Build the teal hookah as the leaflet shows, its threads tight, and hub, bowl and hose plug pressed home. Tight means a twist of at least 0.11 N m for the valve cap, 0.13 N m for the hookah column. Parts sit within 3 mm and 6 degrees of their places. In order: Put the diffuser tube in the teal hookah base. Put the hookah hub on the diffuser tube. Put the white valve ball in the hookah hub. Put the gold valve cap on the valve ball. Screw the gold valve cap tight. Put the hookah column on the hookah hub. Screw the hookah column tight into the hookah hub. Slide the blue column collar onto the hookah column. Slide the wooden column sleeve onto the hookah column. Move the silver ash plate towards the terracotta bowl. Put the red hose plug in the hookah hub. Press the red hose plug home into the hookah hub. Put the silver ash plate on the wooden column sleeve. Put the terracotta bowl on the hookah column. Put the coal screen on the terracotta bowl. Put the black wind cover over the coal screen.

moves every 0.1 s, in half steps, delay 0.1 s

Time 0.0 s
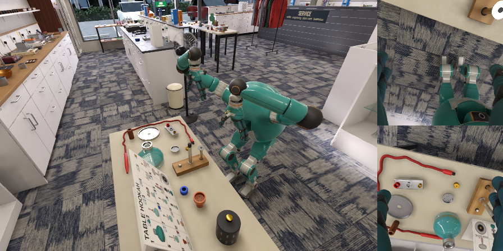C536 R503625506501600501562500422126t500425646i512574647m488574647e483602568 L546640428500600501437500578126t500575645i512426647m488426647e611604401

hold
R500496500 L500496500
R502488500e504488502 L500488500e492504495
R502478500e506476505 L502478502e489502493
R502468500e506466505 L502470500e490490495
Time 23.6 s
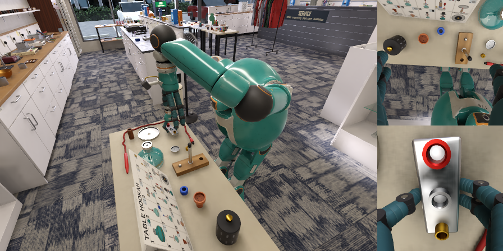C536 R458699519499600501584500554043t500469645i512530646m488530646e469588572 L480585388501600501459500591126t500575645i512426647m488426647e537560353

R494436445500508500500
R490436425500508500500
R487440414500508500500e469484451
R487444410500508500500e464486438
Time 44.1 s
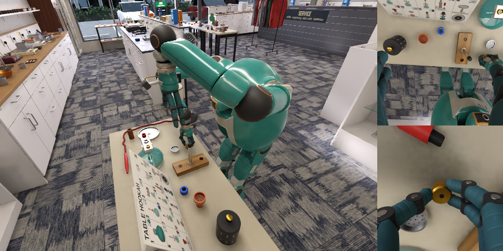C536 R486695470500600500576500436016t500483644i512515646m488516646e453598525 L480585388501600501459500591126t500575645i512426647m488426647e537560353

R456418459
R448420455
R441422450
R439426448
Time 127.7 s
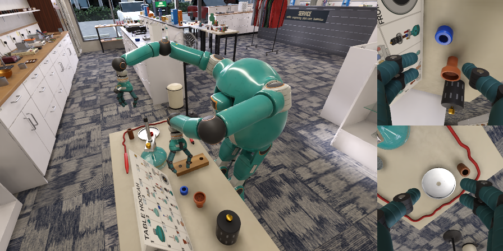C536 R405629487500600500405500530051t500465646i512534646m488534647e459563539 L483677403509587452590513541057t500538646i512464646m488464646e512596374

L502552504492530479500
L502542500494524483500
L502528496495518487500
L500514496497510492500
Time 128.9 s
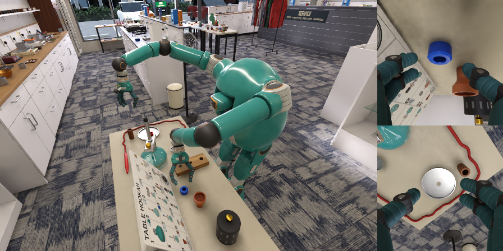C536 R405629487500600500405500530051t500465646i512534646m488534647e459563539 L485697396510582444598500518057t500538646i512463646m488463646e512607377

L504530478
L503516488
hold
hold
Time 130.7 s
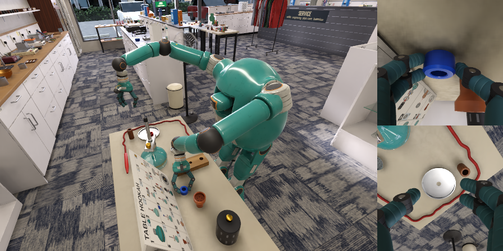C536 R405629487500600500405500530051t500465646i512534646m488534647e459563539 L485703392510582444598500518035t500526645i512473646m488474646e513610376

Lt500494499i500504500m500504499
hold
hold
L500480500500502498500i500504499m500505499
L496458502
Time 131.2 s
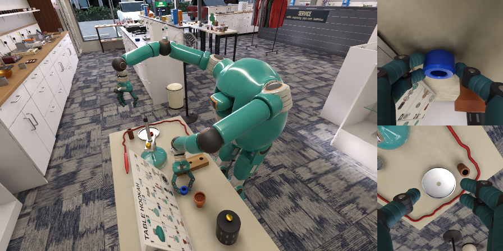C536 R405629487500600500405500530051t500465646i512534646m488534647e459563539 L485702392510582444598500518036t500526645i512473647m488474646e513609376

L483434504500506500500
L477420512500512500500
L468408515500514500500
L464406518500514500500
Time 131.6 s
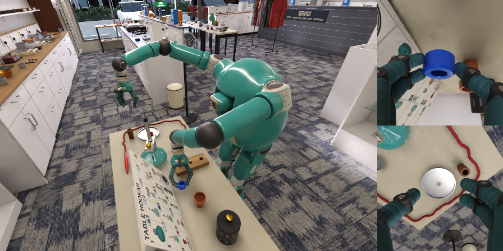C536 R405629487500600500405500530051t500465646i512534646m488534647e459563539 L482687394507582443599500511036t500526645i512473646m488474646e512597375

L460406522500514500500
L459406524500514500500
L459406528500514500500
L459408530500516498500
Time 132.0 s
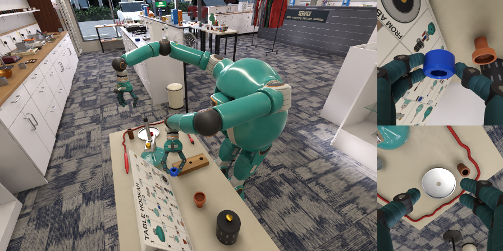C536 R405629487500600500405500530051t500465646i512534646m488534647e459563539 L473667398500582443600500501036t500526645i512473646m488474646e510584377

L456412534500516498500
L456412536498514500500
L456414540498514500500
L457416544500514500500
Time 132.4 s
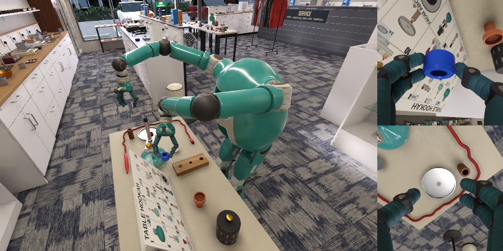C536 R405629487500600500405500530051t500465646i512534646m488534647e459563539 L463648406494582443599500490036t500526645i512473646m488474646e508574384

L457418546500514500500e493452548
L455420552500514500500e494446558
L454426558500514500500e494456564
L455432562500514500500
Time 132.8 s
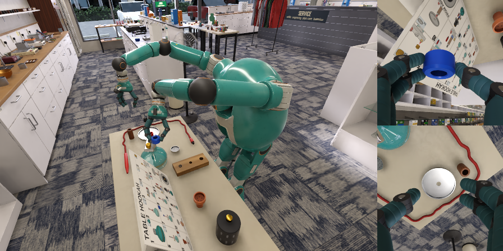C536 R405629487500600500405500530051t500465646i512534646m488534647e458563538 L453630416488582444598500479036t500526645i512473646m488474646e506564395

L457436568500514502500
L460444574500514500500
L464456581500514500500
R500500500 L468470581500514500500
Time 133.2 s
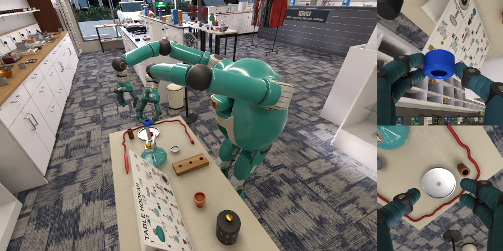C536 R405629487500600500405500530051t500465646i512534646m488534647e459563539 L443617431483582446595500469036t500526645i512473646m488474646e505561412

L477488568500510502500
L485498551500508502500
L493502525
hold
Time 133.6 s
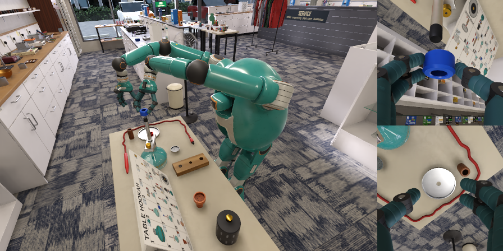C536 R405629487500600500405500530051t500465646i512534646m488534647e458563539 L439615444479582447593500462036t500526645i512473646m488474646e505563424

hold
L498512500502500500500
L498522502504500500500
L498524502
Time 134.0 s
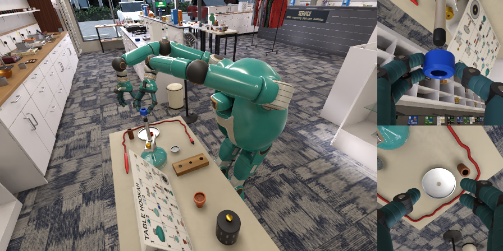C536 R405629487500600500405500530051t500465646i512534646m488534647e459563539 L438617445478582448593501462036t500526645i512473646m488474646e504564423

L498522502
L500522502
L500522500
L500530498
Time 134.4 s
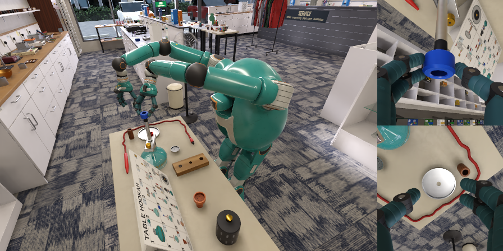C536 R405629487500600500405500530051t500465646i512534646m488534647e459563539 L438621445478583448593501462036t500526645i512473646m488474646e504566423

L500540498
L498556500
L498568500
L500574500
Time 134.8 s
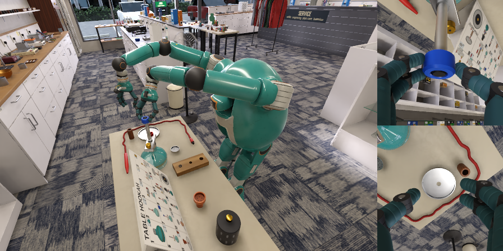C536 R405629487500600500405500530051t500465646i512534646m488534647e459563539 L438631445478583448593501462036t500526646i512473646m488474646e502572423

L500574500
L498574500
L498570500
L498556500
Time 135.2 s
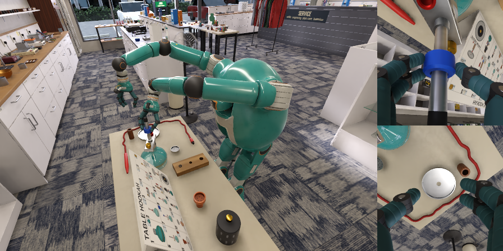C536 R405629487500600500405500530051t500465646i512534646m488534647e459563539 L438647445478583448593501463035t500526646i512473646m488474646e501581424

L500542500
L500528500
L500522500
L498512500
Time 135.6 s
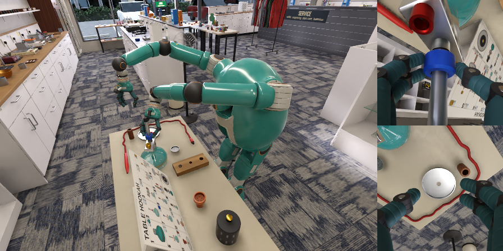C536 R405629487500600500405500530051t500465646i512534646m488534647e459563539 L438656445478583448593501463035t500526646i512473646m488474646e501586424

hold
Lt500493498i500505499
Lt500492498m500505499
Lt500493498i500504499m500504499
L500502500t500498500i500501500m500501500
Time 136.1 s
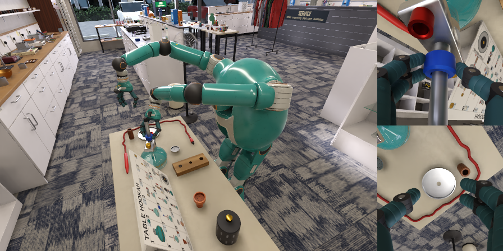C536 R405629487500600500405500530051t500465646i512534646m488534647e459563539 L438656445478583448593501463037t500527646i512473646m488474646e501586425

Lt500501500i500499500m500499500
Lt500502500i500498500m500498500
Lt500503500i500496500m500496500
Lt500504500i500495500m500495500
Lt500507500i500494500m500494500
Li500496500
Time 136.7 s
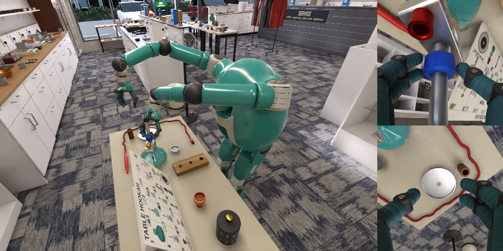C536 R405629487500600500405500530051t500465646i512534646m488534647e459563539 L438657445478583448593501462046t500532646i512469646m488469646e501586425

Lm500497500
hold
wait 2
R491520507 L503484508
R482542516 L508468519
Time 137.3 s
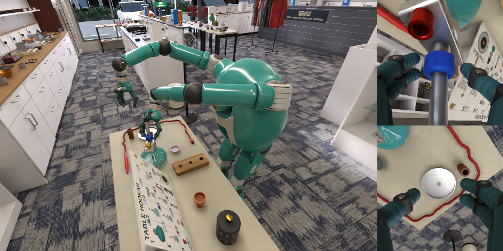C536 R405630487500600500405500530051t500465646i512534646m488534647e458564539 L438656445478583448593501462052t500535646i512467646m488467646e501585425

R475564528 L513454529
R470574533 L517450534t500504500i500495501m500495501
R466582535e490540497 L523450532506498499500t500511500i500488501m500488501
R464584535498498502500e490544495 L533456528512496497500i500489500m500489500
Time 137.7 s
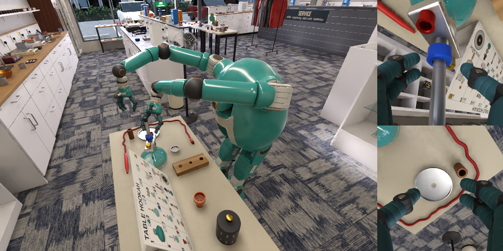C536 R399644493500600500405500530051t500465646i512534646m488534647e456572538 L441647451478583449593501462056t500537646i512464647m488464647e502579427

R464584535e491550493 L557466514521492494500
R464582535e491554489 L580476504529490493500
R468582533e490558483 L594490487533490491500
R471576531e494556481 L597496472533488491500
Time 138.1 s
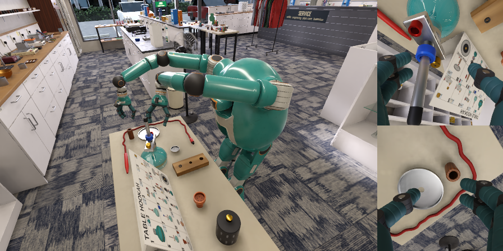C536 R392662500500600499404500529051t500465646i512534646m488534647e454584536 L455640454484591463595504468074t500546646i512455646m488455647e502572410

R475556524 L595500459531488489500
R484542518 L593504451531488489500
R491522509 L584504444531488487500
L575504439529488487500
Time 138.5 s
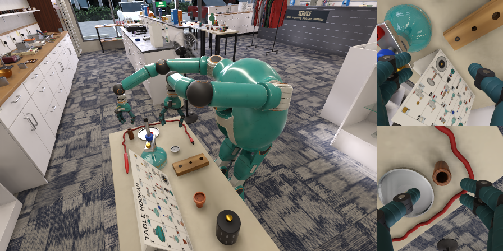C536 R387673505500600499404500529051t500465646i512534646m488534647e453592532 L476640446492598484597504477074t500546646i512455646m488455647e508572384

L556504447523490488500
L538504460517492492500
L518502478509496495500
hold
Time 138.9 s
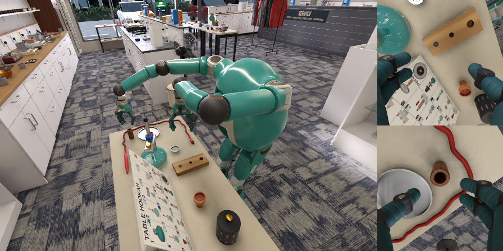C536 R387673505499600499404500529051t500465646i512534646m488534647e453592532 L487640437499600499599501484074t500546646i512455646m488455647e516575368

hold
hold
R500524498498500500500
R498548496
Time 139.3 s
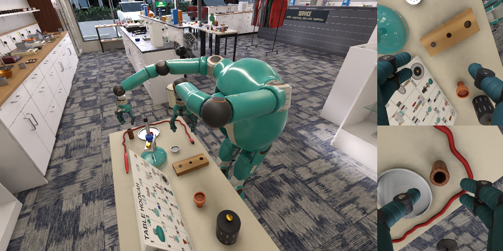C536 R387674505499600499404500530051t500465646i512534646m488534647e453593532 L487640436500600500599500484074t500546646i512455646m488455647e516575368

R500564496 L500502500
R498560496
R500548498
R500532498
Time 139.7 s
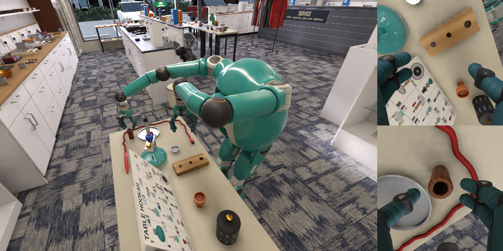C536 R387686504500600498404500529051t500465646i512534646m488534647e454602527 L487641436500600499599500484074t500546646i512455646m488455647e516575368

R500516500
hold
hold
Rt500504500i500496500m500495500
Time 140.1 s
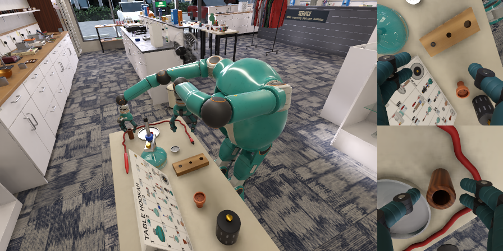C536 R387689504499600498404500529051t500465646i512534646m488534647e454604526 L487641436500600499599500484074t500546646i512455646m488455647e516575368

Rt500505500i500495500
Rt500505500m500494500
Rt500505500i500495500m500494500
Rt500505500i500495500m500494500
Rt500505500i500495500m500494500
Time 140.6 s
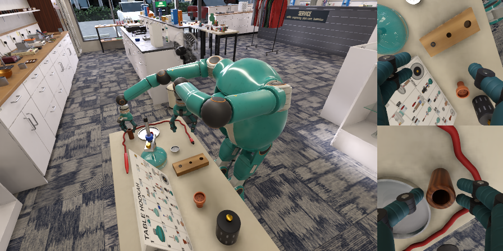C536 R387689504499600498404500529039t500471646i512528646m488527647e454604526 L487641436500600499599500484074t500546646i512455646m488455647e516575368

Rt500505500i500495500m500494500
Rt500505500i500495500m500494500
Rt500505500i500495500m500494500
Rt500501499i500499500m500498499
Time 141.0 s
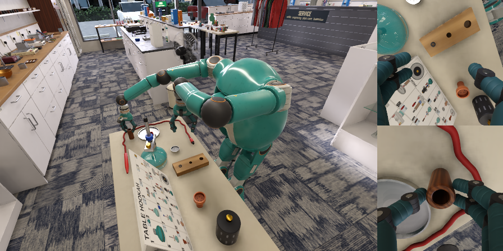C536 R387689504499600498404500529030t500476646i512523647m488522647e454604526 L487641436500600499599500484074t500546646i512455646m488455647e516575368

Rt500505498i500498499m500496498
R500502500t500508497i500496498m500494497
Rt500510497i500494498m500492498
hold
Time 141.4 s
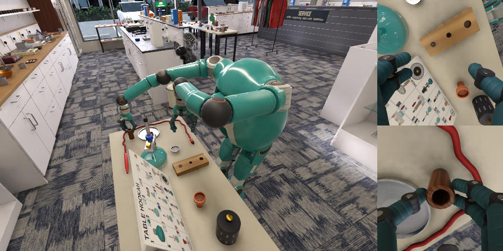C536 R387690504499600498404500529028t500476645i512522646m488521647e454604526 L487641436500600499599500484074t500546646i512455646m488455647e516575368

hold
R500478498
R503456494500498500500
R514432481500494500500e497432534
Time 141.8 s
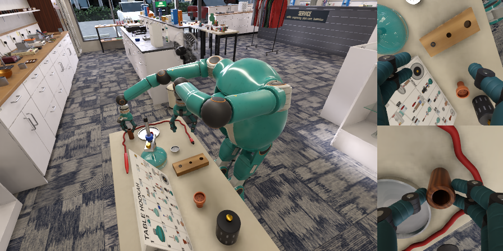C536 R387687504499600498404500529028t500477645i512522646m488521647e454600528 L487641436500600500599500484074t500546646i512455646m488455647e516575368

R528422465500490500500e499422534
R537414454500488500500e503420530
R541414448500488500500
R546414446500486500500
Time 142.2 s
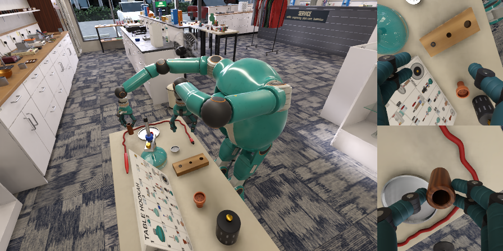C536 R393670496499600498403499522028t500477645i512522646m488521647e454584535 L487641436500600499599500484074t500546646i512455646m488455647e516575368

R546416444500484498500
R546418444500484498500
R546418444500484500500e508448497
R548418445500482500500e509448493
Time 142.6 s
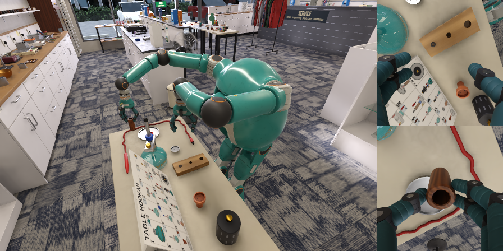C536 R403652485499600498401499511028t500477645i512522646m488521647e456572536 L487641436500600499599500484074t500546646i512455646m488455647e516575368

R550418445500480498500e509452487
R550420445500480498500
R550416443500480500500
R552422445500478498500
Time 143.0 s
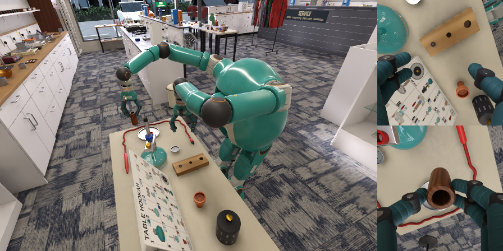C536 R414634473499600498400499496028t500477645i512522646m488521647e458563533 L487640436500600499599500484074t500546646i512455646m488455647e516575368

R552420443500476498500
R554422445500476500500e511460471
R554422447500476500500e513458469
R554422447500474500500
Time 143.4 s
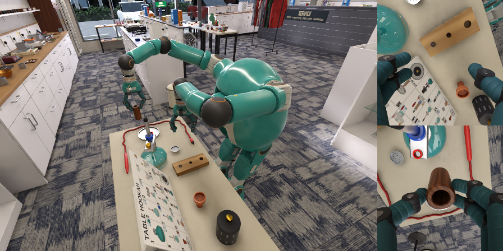C536 R425617461500600498402499479028t500477645i512522646m488521647e460554528 L487641436500600499599500484074t500546646i512455646m488455647e516575368

R549428451500474498500
R538440460500478498500
R527460473500486500500
R515480487500492500500
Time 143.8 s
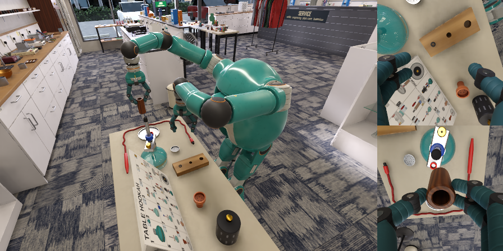C536 R435603452501600498407500463028t500477645i512522646m488521647e462549521 L487641436500600499599500484074t500546646i512455646m488455647e516575368

hold
hold
hold
R504504482
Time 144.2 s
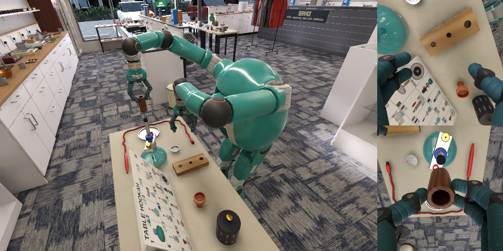C536 R436602451501600498408500460028t500477645i512522646m488521647e462549521 L487641436500600499599500484074t500546646i512455646m488455647e516575368

R509508467500500502500
R509516467
R504522478
R501524490e499504492
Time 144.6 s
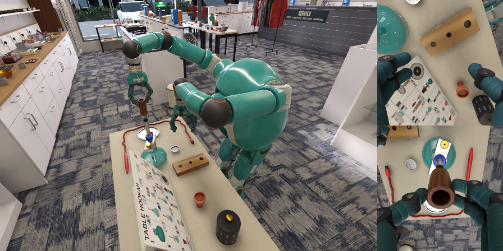C536 R438605445500600498408499460028t500477645i512522646m488521647e462550516 L487641436500600499599500484074t500546646i512455646m488455647e516575368

R500522498
R502520500500500502500
R502526500
R500530500
